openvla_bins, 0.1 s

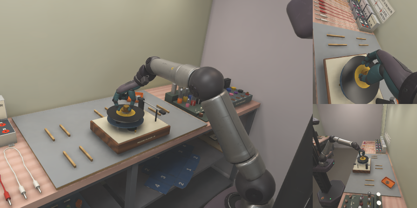R -144 17 1049, -11 90 41, -99 -12 0, 31, tips 15 23 124, 24 69 125, 7 69 125, -10 40 66, -22 39 60. Base. Camera 637, 11 -91 -41

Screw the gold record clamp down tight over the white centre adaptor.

130 122 143 128 128 128 78 127 128 128 128 128 128 128 128 128 128 128 128 128 128 128 128 128 128
